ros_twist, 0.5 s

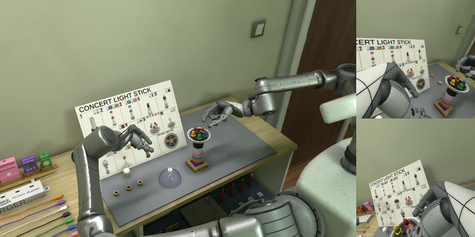R 612 -48 210, 8 89 -45, 99 -10 -3, 11, tips 15 31 134, 16 70 135, 7 47 80, -11 43 71. L 622 217 215, -29 -64 -71, -91 41 0, 12, tips 15 -31 134, 16 -71 136, 7 -47 80, -11 -43 72. Base. Camera -137 686 986, 64 -50 -59, -60 -80 3

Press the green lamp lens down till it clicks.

right_twist: {linear: {x: 0.000, y: 0.001, z: 0.011}, angular: {x: -0.08, y: 0.03, z: -0.02}}
right_gripper: {position: 0.014}
right_thumb: {thumb_x: 0.000, thumb_y: -0.006, thumb_z: 0.000}
right_index: {index_x: 0.000, index_y: 0.008, index_z: 0.000}
right_middle: {middle_x: 0.000, middle_y: 0.000, middle_z: 0.000}
right_ring: {ring_x: 0.000, ring_y: 0.000, ring_z: 0.000}
left_twist: {linear: {x: 0.000, y: 0.000, z: 0.000}, angular: {x: 0.00, y: 0.00, z: 0.00}}
left_gripper: {position: 0.012}
left_thumb: {thumb_x: 0.000, thumb_y: 0.000, thumb_z: 0.000}
left_index: {index_x: 0.000, index_y: 0.000, index_z: 0.000}
left_middle: {middle_x: 0.000, middle_y: 0.000, middle_z: 0.000}
left_ring: {ring_x: 0.000, ring_y: 0.000, ring_z: 0.000}
cmd_vel: {linear: {x: 0.000, y: 0.000}, angular: {z: 0.000}}
